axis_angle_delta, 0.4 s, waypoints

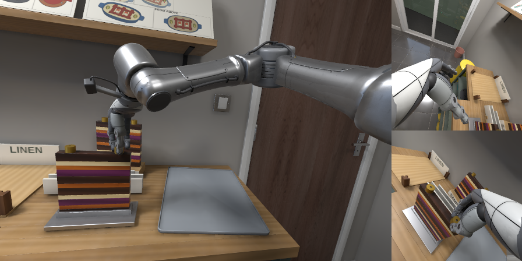R 673 -123 214, 0 0 -100, 97 -23 0, 15, tips 16 34 134, 25 63 135, 7 67 136, -11 61 131. L 575 229 370, 64 -49 -59, -36 -87 33, 104, tips 9 10 133, 25 -112 135, 7 -113 135, -11 -113 131. Base. Camera 195 89 386, 66 -72 -21, -72 -69 9

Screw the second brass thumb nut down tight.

right position: 0.0 0.0 0.0; rotation: 0.00 0.00 -1.00 26.8; gripper: 0.0; thumb: 0.2 2.7 -1.0; index: -0.2 -1.3 -0.5; middle: -0.1 -1.1 -0.4; ring: 0.0 -0.1 0.0
left position: 0.0 -0.1 0.0; rotation: 0.55 -0.84 -0.04 0.1
base: 0.0 0.0 0.0
